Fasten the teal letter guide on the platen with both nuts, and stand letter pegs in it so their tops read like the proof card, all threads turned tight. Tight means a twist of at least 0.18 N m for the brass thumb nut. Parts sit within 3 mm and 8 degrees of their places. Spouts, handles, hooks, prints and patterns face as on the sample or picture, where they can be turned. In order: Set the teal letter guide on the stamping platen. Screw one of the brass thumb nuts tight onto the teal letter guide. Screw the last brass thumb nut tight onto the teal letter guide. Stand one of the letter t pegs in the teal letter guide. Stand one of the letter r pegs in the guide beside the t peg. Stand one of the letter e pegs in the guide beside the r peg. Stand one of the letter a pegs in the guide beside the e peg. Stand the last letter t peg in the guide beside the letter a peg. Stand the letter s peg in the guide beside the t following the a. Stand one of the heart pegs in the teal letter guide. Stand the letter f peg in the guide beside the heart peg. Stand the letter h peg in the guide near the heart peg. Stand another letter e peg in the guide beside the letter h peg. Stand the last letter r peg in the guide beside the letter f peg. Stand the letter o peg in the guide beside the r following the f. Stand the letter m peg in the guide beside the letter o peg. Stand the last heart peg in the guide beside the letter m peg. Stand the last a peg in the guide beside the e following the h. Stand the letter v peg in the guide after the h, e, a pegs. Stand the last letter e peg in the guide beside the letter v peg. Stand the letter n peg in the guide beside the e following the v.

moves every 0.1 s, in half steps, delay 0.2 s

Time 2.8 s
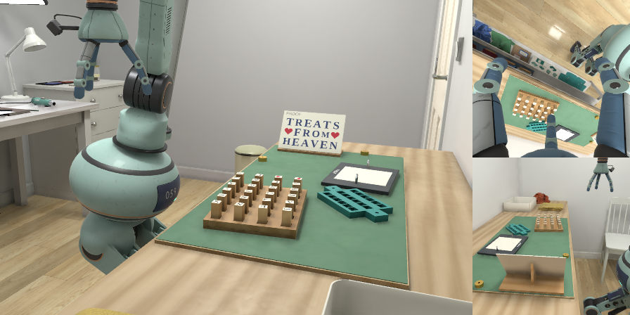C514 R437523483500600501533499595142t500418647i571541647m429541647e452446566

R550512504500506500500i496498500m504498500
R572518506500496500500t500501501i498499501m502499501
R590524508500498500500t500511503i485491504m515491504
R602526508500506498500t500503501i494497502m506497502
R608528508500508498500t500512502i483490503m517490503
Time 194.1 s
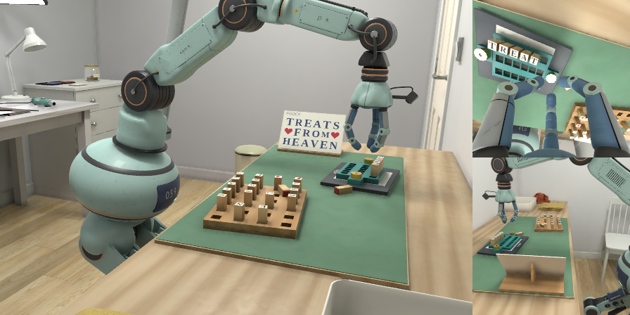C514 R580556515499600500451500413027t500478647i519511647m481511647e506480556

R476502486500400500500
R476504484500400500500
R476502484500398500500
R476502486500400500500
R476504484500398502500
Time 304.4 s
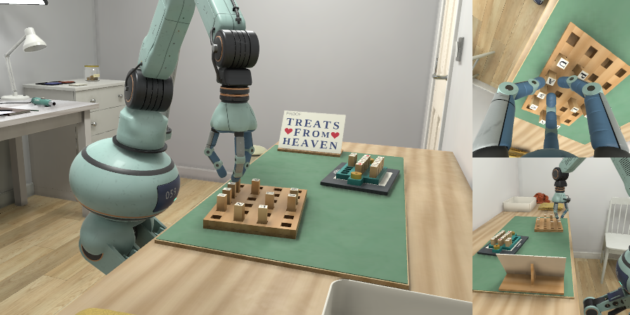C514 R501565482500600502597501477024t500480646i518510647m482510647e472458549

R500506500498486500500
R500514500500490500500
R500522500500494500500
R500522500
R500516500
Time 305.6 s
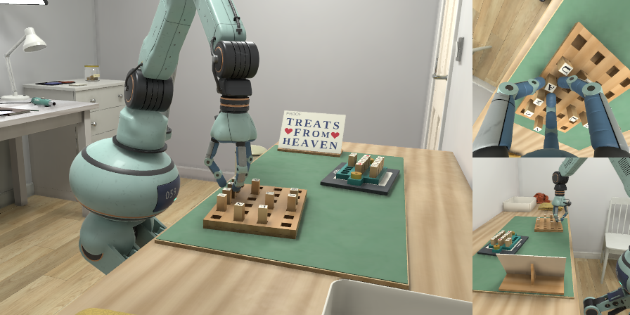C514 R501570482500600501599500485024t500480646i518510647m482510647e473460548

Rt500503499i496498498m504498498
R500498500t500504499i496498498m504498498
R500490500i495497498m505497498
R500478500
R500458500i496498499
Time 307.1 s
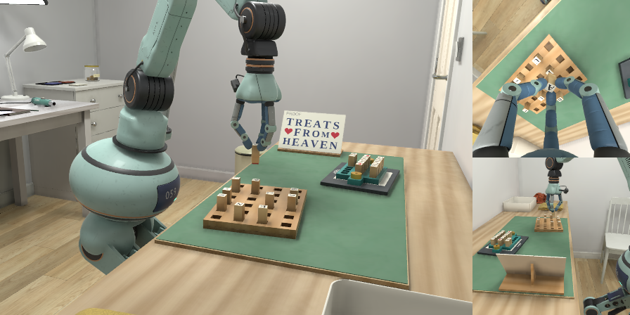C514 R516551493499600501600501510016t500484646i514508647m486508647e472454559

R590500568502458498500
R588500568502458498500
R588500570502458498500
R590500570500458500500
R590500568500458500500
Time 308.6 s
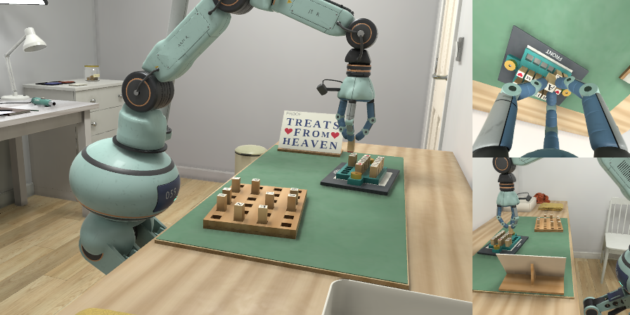C514 R578555541498600501544500590016t500484646i514508647m486508647e500469568

hold
R500500500
Ri495498498m504498498
R500504498500502500500
R502512498502504500500
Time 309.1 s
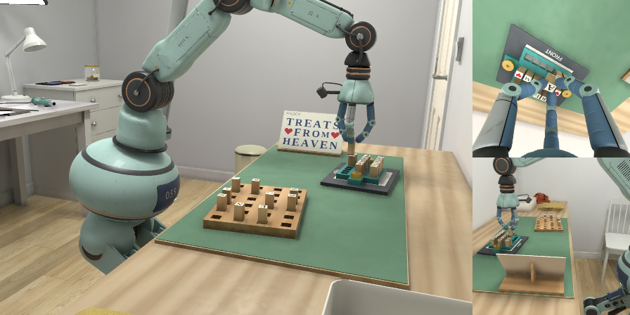C514 R578556541499600500544500590016t500484646i514508647m486508647e500469568

R502520498
R500528500
R500530500
R500528500
R498524500
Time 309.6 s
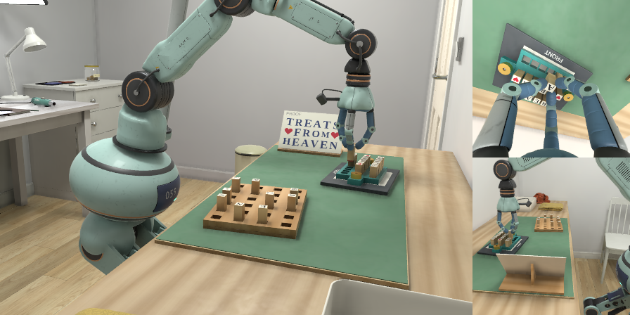C514 R578561541499600501545499589016t500484646i514508647m486508647e501470568

R500520500
R500518500
R500516500
R500510500
R500506500
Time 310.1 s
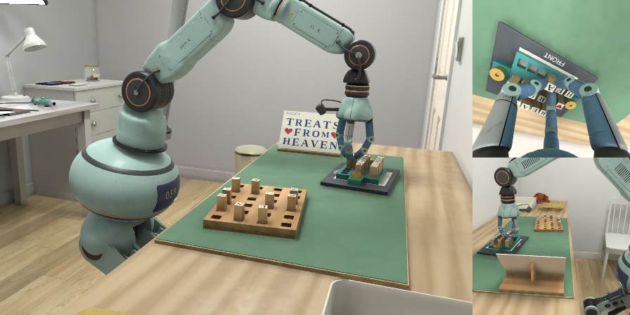C514 R578567541499600501545499589016t500484646i514508647m486508647e503472567

hold
hold
hold
Rt500501500i497499499m502499499
Rt500501500i499500500m501500500
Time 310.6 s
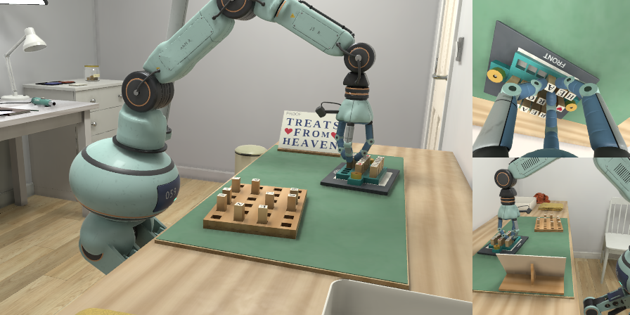C514 R578569541499600501545499589016t500484646i514508647m486508647e503472567

Rt500498500i502501500m498501500
Rt500496500i503502500m497502500
hold
Rt500498500
Rm498501500
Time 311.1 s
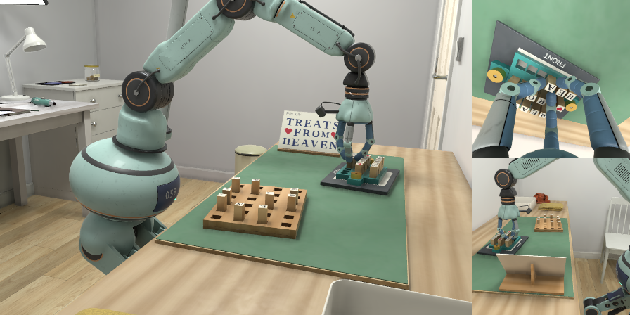C514 R578569541499600501545499589021t500481647i516509647m484509647e503472567

hold
R500496500
R500486500m498501501
R498472500500502500500
R496458496500504500500
R486458486500514502500
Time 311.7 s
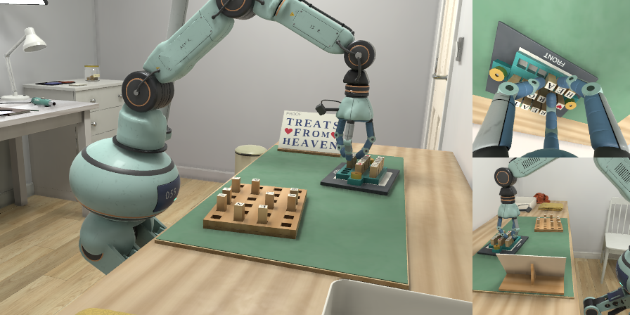C514 R578566541499600501545499589024t500480647i517510647m483510647e503472567

R472468472500530502500
R454482454500546500500
R436492438500564500500
R426498430500574502500
R424500426498578502500
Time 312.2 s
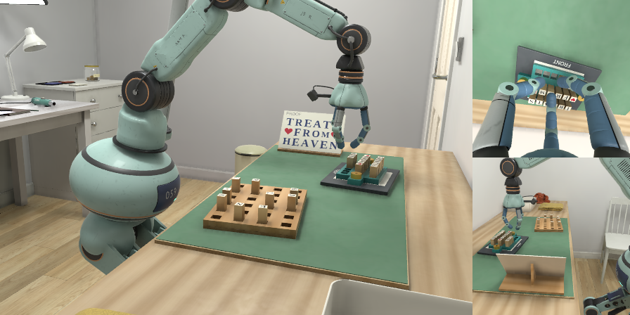C514 R570558533499600501569500573024t500480647i517510647m482511647e497467566

R422502424498580500500
R420502424498580500500
R420500426500580502500
R422500426500580502500
R422500424498580502500
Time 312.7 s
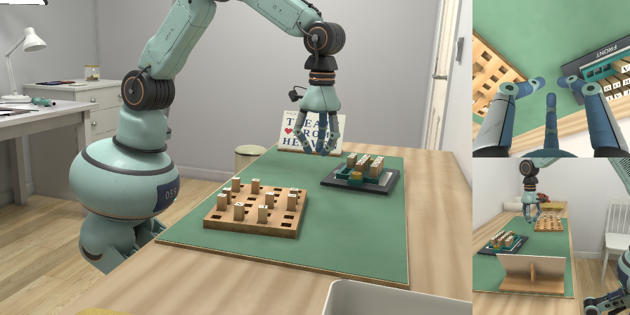C514 R548558512500600501600500505024t500480647i517510647m482511647e487461561

R420500424498580502500
R420500424500580500500
R420500424500580500500
R420502424498580502500
R422502426498580502500
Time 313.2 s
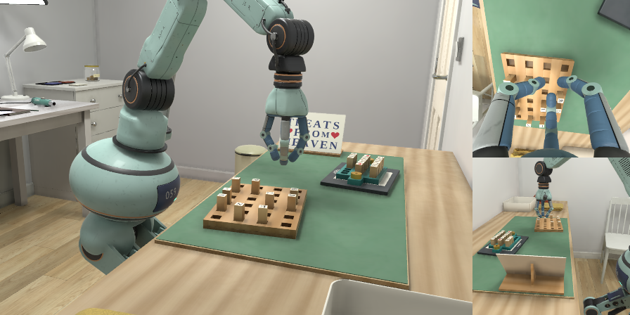C514 R527558491500600502575501434024t500480647i517510647m482511647e480460554

R422500426498580500500
R422500424498578500500
R428502430500572502500
R438506442500564502500
R454514456498548500500
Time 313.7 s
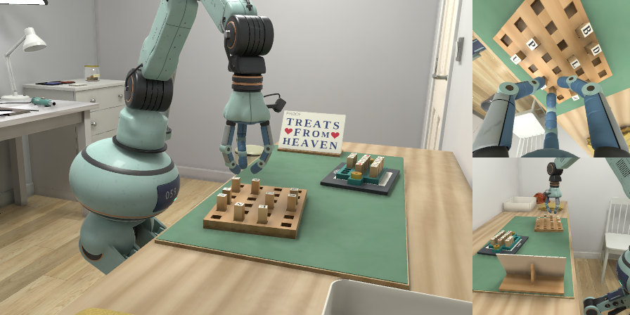C514 R505558471500600501509501400024t500480647i517510647m482511647e474462544

R472526474498528500500
R486530488498514502500
R496522496
R500514500500500500500
hold
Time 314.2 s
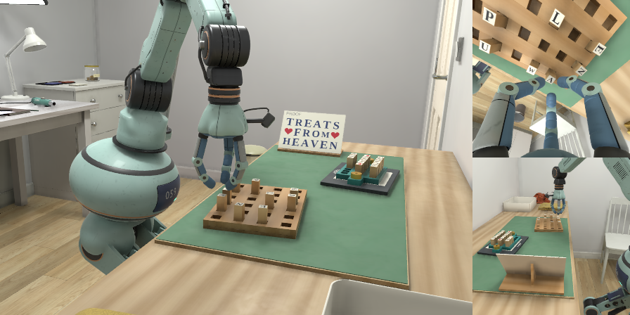C514 R496564462499600501477500403024t500480647i517510647m482511647e471466537

hold
hold
R500502500500506500500
R500506500500510500500
R500514502500508500500
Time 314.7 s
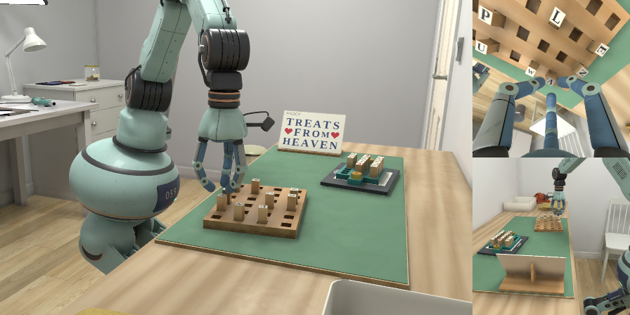C514 R496565462500600501477501403024t500480647i517510647m482511647e472466536

R500522502500506500500
R500520500
R500514500
hold
hold
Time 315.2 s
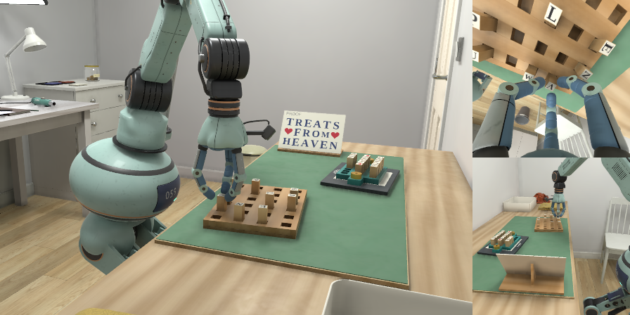C514 R496569462500600501471501404024t500480647i517510647m482511647e472468535

hold
Rt500502500i497499499m503498499
Rt500503499i495497498m505497498
Rt500501500i498499499m502498499
Rt500503499i496498499m504498499
Rm503498499
hold
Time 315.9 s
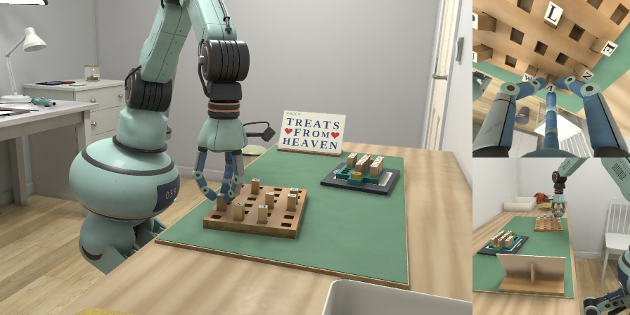C514 R496570462500600501471501404018t500482646i515508646m485509646e472468535

hold
Rm503499499
R500496500
R500486500
R500468500
R500446500
R502434500500498500500
R506436504500494500500
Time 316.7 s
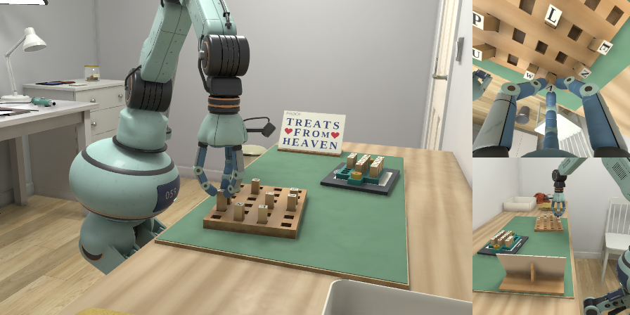C514 R496566462499600501471501404017t500483646i514508646m485508646e472467536

R518450516500482500500
R536470532502464500500
R554484550502444500500
R570494564500426500500
R578498572500416500500
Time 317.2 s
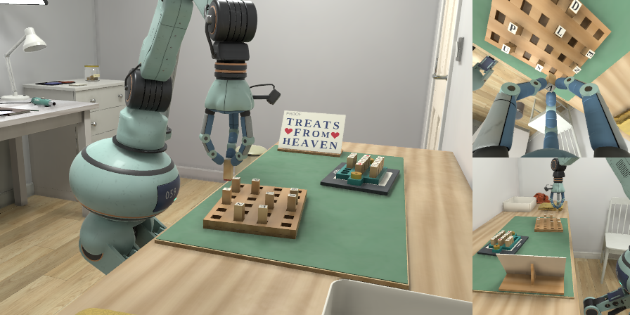C514 R500552466500600501486501401017t500483646i514508646m485508646e471462542

R582500576500412500500
R582500574502412498500
R582500574502412498500
R582500576500412500500
R582500576500412500500
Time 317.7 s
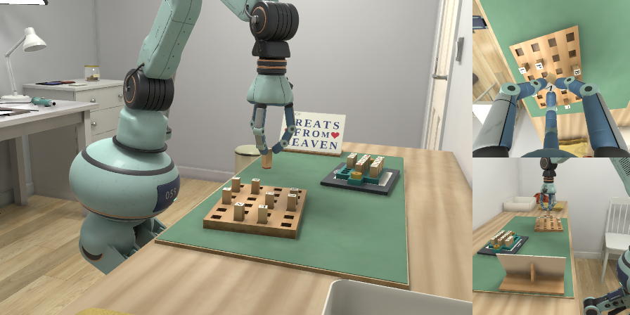C514 R521551485499600500560501420017t500483646i514508646m485508646e476459553

R582500576502412500500
R582500576502412500500
R582500576502412498500
R582500576502412498500
R582500576500412500500
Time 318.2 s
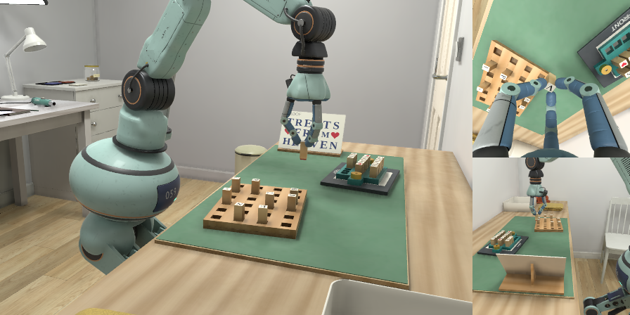C514 R544551507499600500600501492017t500483646i514508646m485508646e483459560

R584500576500412500500
R578502572502416498500
R570502566502424498500
R556508552500440500500
R538520536500458500500
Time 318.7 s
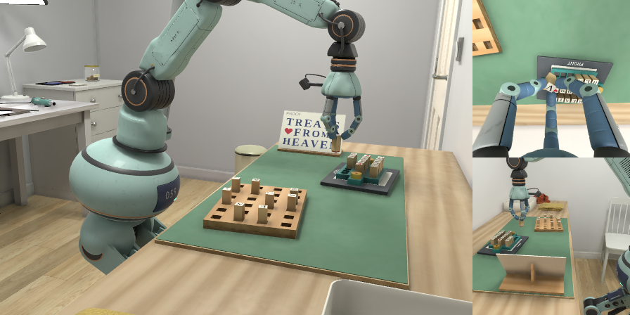C514 R566551528499600500572500569017t500483646i514508646m485508646e493464565

R522526520500476498500i496498499
R508522506
R502514502i497499498
R500506500502500500500
hold
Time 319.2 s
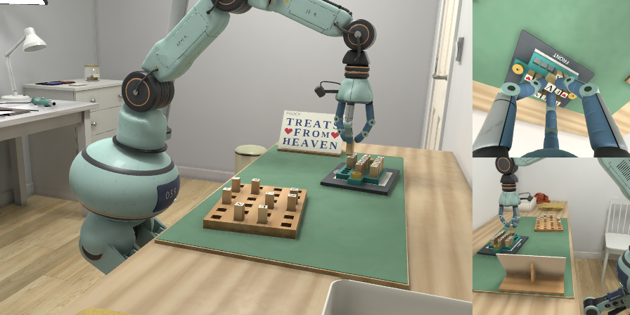C514 R576556536499600500544500590017t500483646i514508646m485508646e499468567

hold
hold
R500500500496496498500
R500502502494494498500
R498508502496494498500
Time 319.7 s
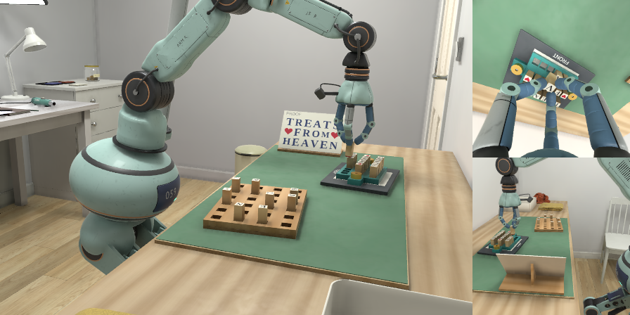C514 R576557536499600501544500590017t500483646i514508645m485508646e499469567

R498518502496494498500
R500526500
R500532500
R500532500
R500526500
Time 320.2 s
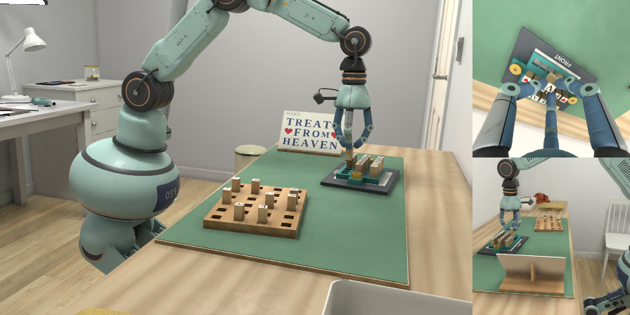C514 R575560537501600497539503592017t500483646i514508645m485508646e499468568

R500522500i497499499
R500520500
R500514500m504499498
R500508500
hold
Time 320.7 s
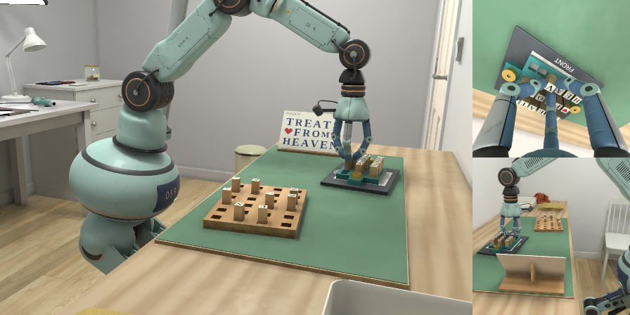C514 R576567536501600497539503592017t500483646i514508646m485508646e501470567

Rm503499499
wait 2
Rt500501500i498499500m502499500
Rt500499500i500499500m501500500
Rt500498500i502501500m499501500
hold
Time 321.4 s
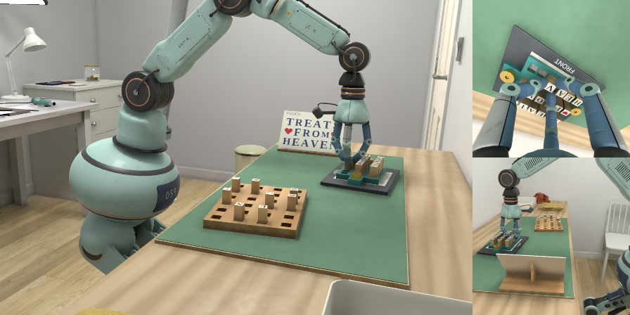C514 R576568536501600497539503592017t500483646i514508646m485508646e501470567

hold
hold
R500496500t500499500i501501500m499501500
R500486500m498501500
R500472498i501501501
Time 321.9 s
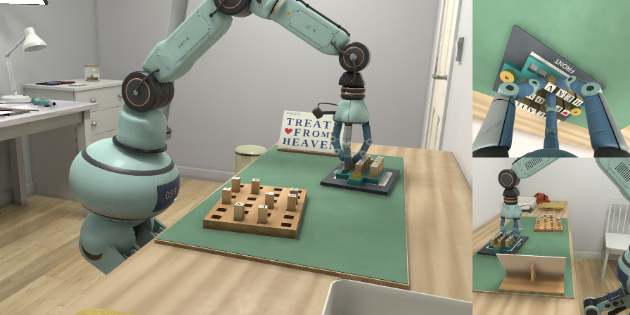C514 R576568536501600497539503592020t500481646i516509646m485509646e501470567

R498460496500502500500t500499501i501501501
R490458488500506500500
R480468472500512500500
R468480452502520500500
R456492434502528500500
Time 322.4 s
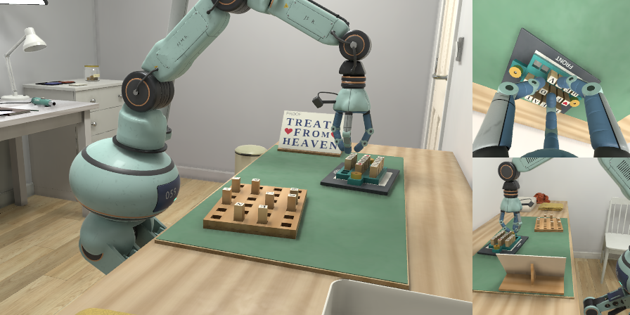C514 R575561535501600497541503591024t500480647i517510647m483510646e498468567

R446498420502534500500
R444500414500536500500
R442502412500538500500
R440502414502538500500
R440502414502538500500
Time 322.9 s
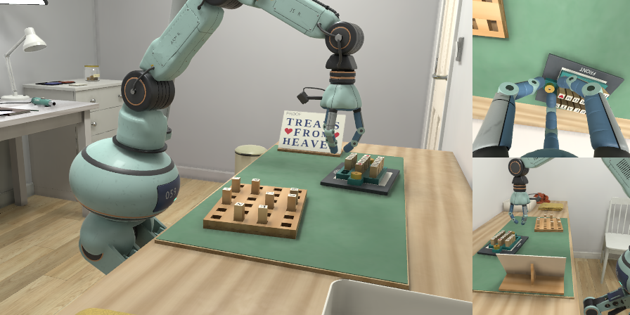C514 R562558517501600498564501577024t500480647i517510647m483510646e493465561

R442500414500538500500
R442500412500538500500
R440502412500538500500
R440502412500538502500
R440500412500538502500
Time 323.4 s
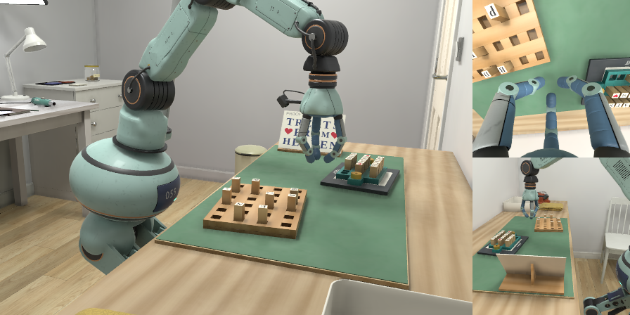C514 R546558493501600499587500549024t500480647i517510647m483510646e488467551

R442502414500538500500
R442502414500538500500
R440502414500538500500
R442502414500536500500
R448504422500532502500
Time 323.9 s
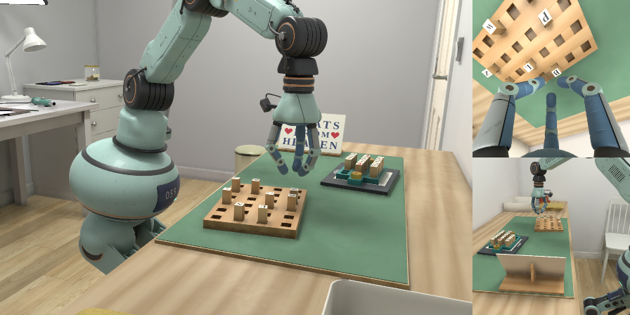C514 R530558469500600500599500514024t500480647i517510647m483510646e484472538

R456506436500528502500
R466514452500522500500
R480526472500512500500
R492528488500506500500
R498522496
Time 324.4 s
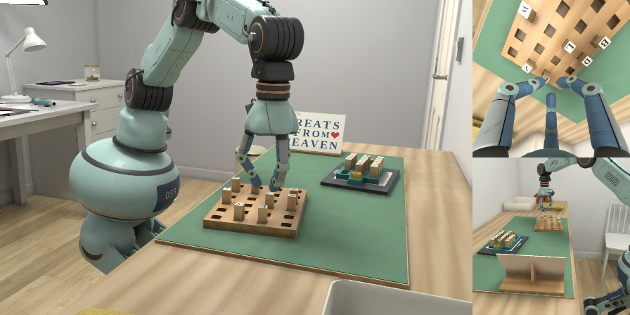C514 R517560449500600501599500485024t500480647i517510647m483510646e480482526

R500514500
hold
hold
hold
R498504498498498500500
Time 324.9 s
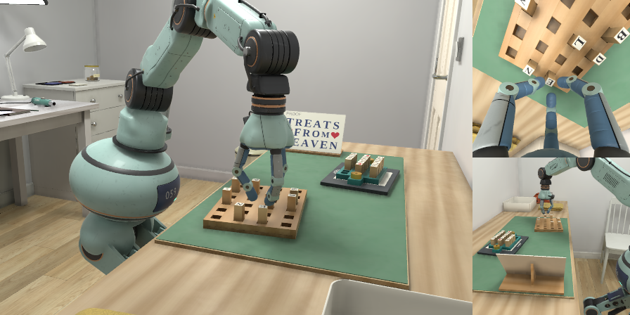C514 R516565448500600501598500482024t500480647i517510647m483510646e480484524

R498508498
R498516498
R500522500
R500518500
R500510500
hold
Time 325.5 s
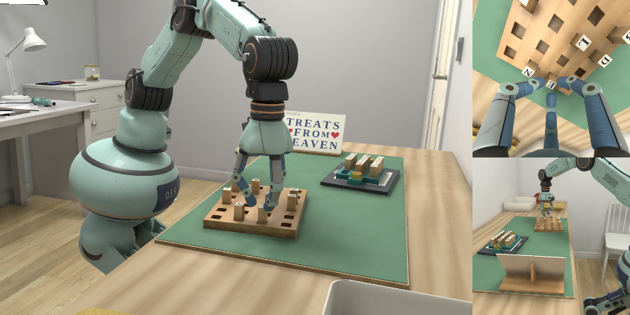C514 R516568447500600500599500483024t500480647i517510647m483510646e480485523

R500502500
hold
hold
Rt500505500i496498500m503498501
hold
Rm504498500
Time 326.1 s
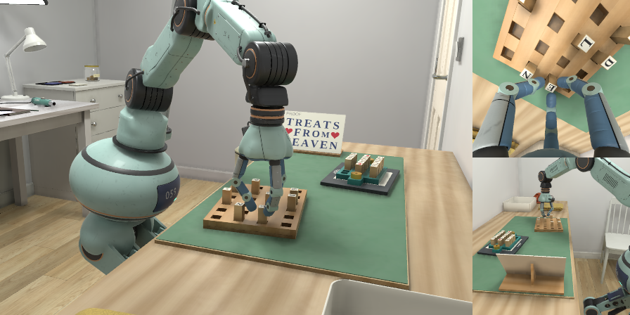C514 R515570447500600500599500483024t500480647i517510647m483510646e480485523

Rt500504498i495497498m505497498
R500498500t500501499i498499499m502499499
R500490500
R500478500m502499500
R500460500t500501500m503499499
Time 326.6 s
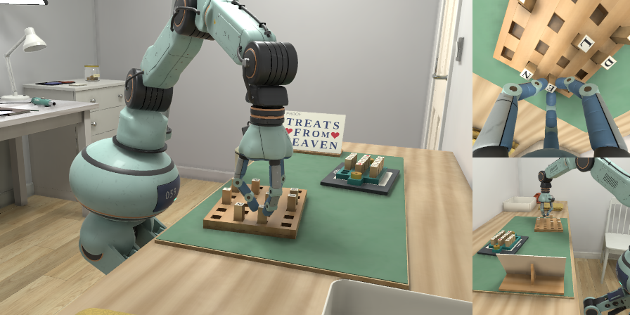C514 R515570447500600500599500483016t500484646i514508647m485508647e480485523

R500446500
R502438502m503498499
R506438508500496500500m503498499
R516456524500488500500i497499500m504498499
R528476542500482500500t500502500
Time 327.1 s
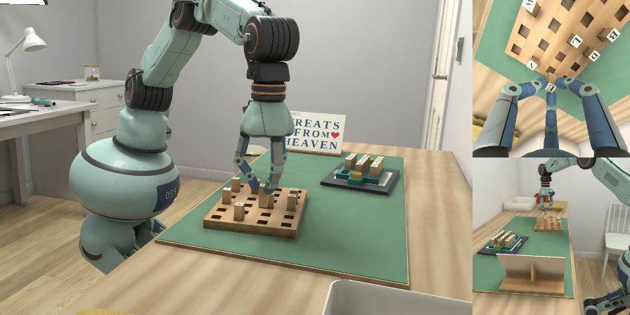C514 R516558448500600500599500483017t500484647i515508647m485508647e479482525

R544488562500474500500i497499499
R554496578502466502500m504498498
R562498586502462502500t500502499i496498498
R562500588500462500500
R562500590500462498500m504498498
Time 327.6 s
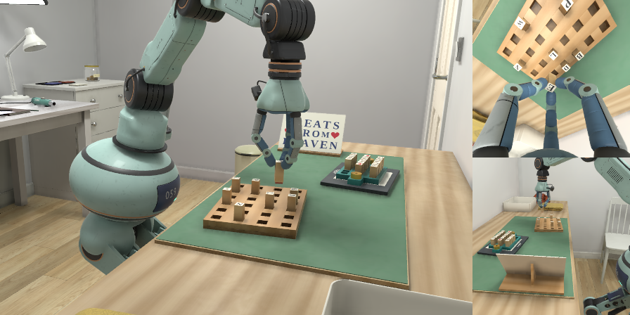C514 R525551461500600500600500504016t500484647i514508647m486508647e482474535

R560498588502462500500
R560500588502460500500t500502499m505498498
R562500590500460500500
R562498590500462500500i495499498
R562500588502462500500t500502498m505498497
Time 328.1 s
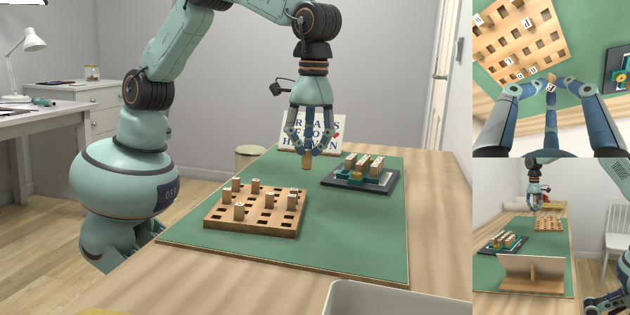C514 R542551486499600500592500540016t500484647i514508647m486508647e486467548

R562500588502460500500
R562500588502460500500i495498497
R560500588500462498500
R560500588500462498500
R556502578502466500500i495498498
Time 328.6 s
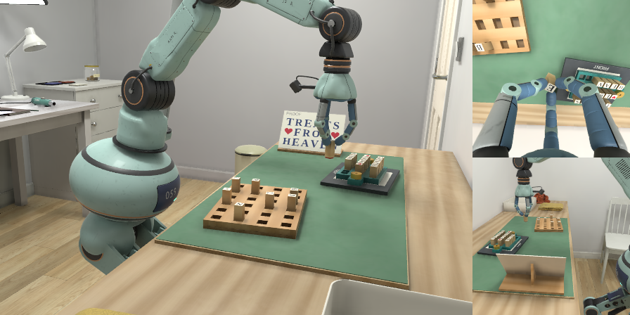C514 R558551510499600500570501571016t500484646i514508647m486508646e491465558

R548506568502470500500
R534516548502478500500m504498498
R520522530500488500500
R510524514500494500500
R502518504
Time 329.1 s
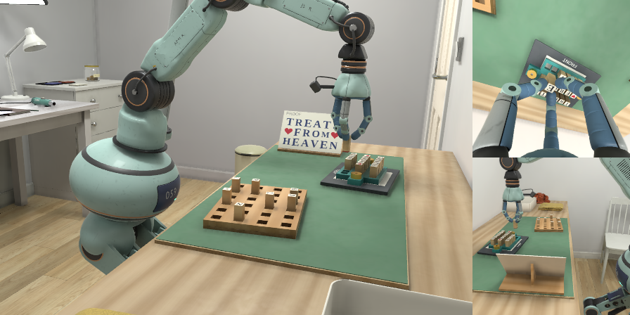C514 R572553530499600500546500589016t500484646i514508646m486508646e497467565

R500508500
hold
hold
R498504498502500498500
R498508498502498496500
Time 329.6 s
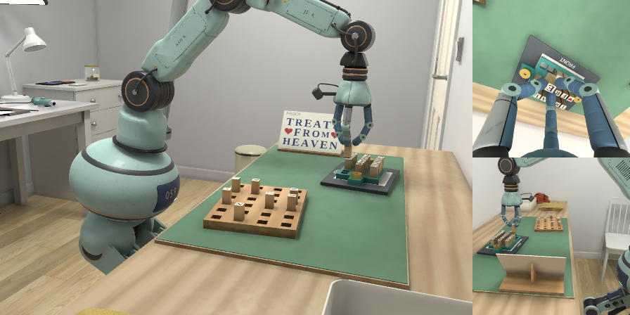C514 R573556532499600500544500590016t500484646i514508646m486508646e498468565

R500518500
R500526500
R500530500502500500500
R500530500
R500528500
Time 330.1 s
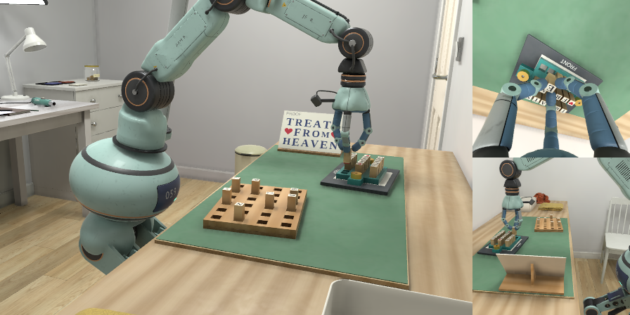C514 R573561532501600501543499590016t500484646i514508646m486508646e498469565

R500522500
R500518500
R500516500
R500512500
R498508500
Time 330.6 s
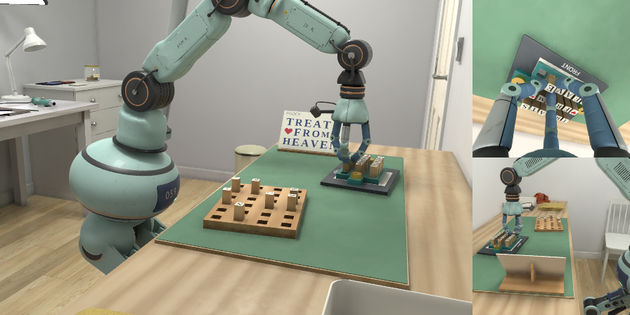C514 R573567532501600502543498590016t500484646i514508646m486508646e500471564

hold
hold
hold
Rt500501499i498499499m503499499
Rt500499500i500499500m501500500
Rt500498500i502501500m498501500
